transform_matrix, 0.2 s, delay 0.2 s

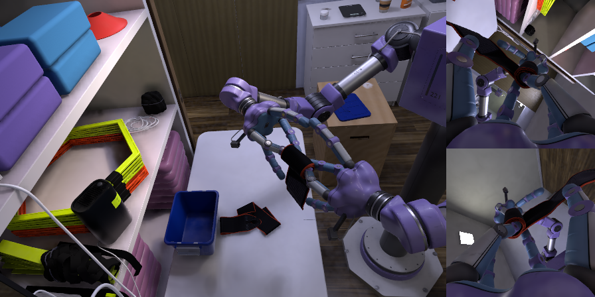R 682 -125 546, 0 98 -22, -99 -3 -16, 3, tips 0 -12 182, 115 0 177, 1 11 183, -112 -1 179. L 681 -51 545, 0 -98 -22, 98 -4 17, 3, tips 0 13 182, 115 0 177, 0 -10 184, -123 -1 174. Camera 1078 303 1140, -30 -66 -69, -83 54 -15
right matrix: 0.161 -0.987 0.002 0.682 -0.217 -0.034 0.976 -0.125 -0.963 -0.158 -0.219 0.546; gripper: 0.003; thumb: 0.000 -0.012 0.182; index: 0.115 0.000 0.177; middle: 0.001 0.011 0.183; ring: -0.112 -0.001 0.179
left matrix: 0.177 0.984 0.000 0.681 0.213 -0.038 -0.976 -0.051 -0.961 0.172 -0.216 0.545; gripper: 0.003; thumb: 0.000 0.013 0.182; index: 0.115 0.000 0.177; middle: 0.000 -0.010 0.184; ring: -0.123 -0.001 0.174

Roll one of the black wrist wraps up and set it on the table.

right matrix: 0.163 -0.987 0.002 0.682 -0.218 -0.034 0.975 -0.125 -0.962 -0.160 -0.221 0.546; gripper: 0.000; thumb: 0.000 0.004 0.174; middle: 0.000 -0.008 0.174; ring: -0.116 0.000 0.177
left matrix: 0.174 0.985 0.002 0.682 0.221 -0.037 -0.975 -0.051 -0.960 0.170 -0.224 0.544; gripper: 0.000; thumb: 0.000 0.000 0.175; index: 0.116 0.000 0.177; middle: 0.000 0.008 0.174; ring: -0.117 0.000 0.177
